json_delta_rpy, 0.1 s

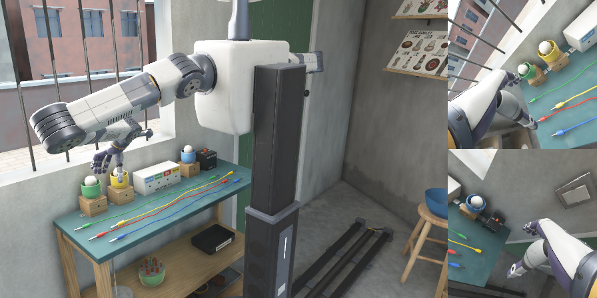R 410 -375 320, -11 -19 -98, 99 -7 -9, 96, tips 15 -12 123, 21 106 124, 4 106 125, -13 107 122, -28 104 102. L 390 290 205, 0 17 -99, -100 0 0, 96, tips 15 12 123, 21 -106 124, 4 -106 125, -13 -107 122, -28 -104 102. Base. Camera -659 855 711, 63 -70 -34, -74 -67 1

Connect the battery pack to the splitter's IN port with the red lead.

{"right": {"position": {"x": -1.7, "y": 12.2, "z": -19.6}, "rotation": {"roll": 0.0, "pitch": -0.8, "yaw": 0.5}}}
